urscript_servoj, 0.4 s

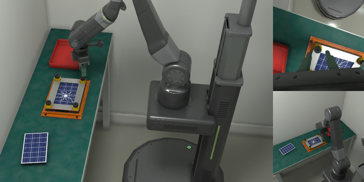R joints 4 37 99 0 44 153, 487 -99 97, 0 0 -100, -39 92 0, 38. Torso joints 409. Base. Camera 167 1401 1376, 3 -74 -68, -100 -8 4
servoj([0.0778, 0.6426, 1.7289, -0.0025, 0.7695, 2.6628])
rq_move(166)
set_torso([0.409])
set_base([0.000, 0.000, 0.0000])

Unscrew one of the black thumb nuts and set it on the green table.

servoj([0.0831, 0.7245, 1.7408, -0.0028, 0.6759, 2.6580])
